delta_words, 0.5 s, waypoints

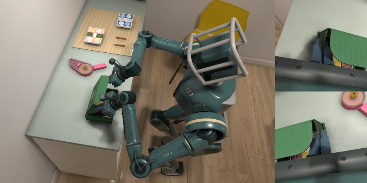R -92 972 699, -70 71 11, 17 1 99, 2. L -117 973 528, -70 71 9, 11 -1 99, 2. Camera 1103, 7 83 55, 100 -9 0

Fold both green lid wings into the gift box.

R right 17 down 25 near 3 tipaway 2 tipleft 13 open 2 L right 18 down 26 near 2 tipaway 2 tipleft 13 open 2
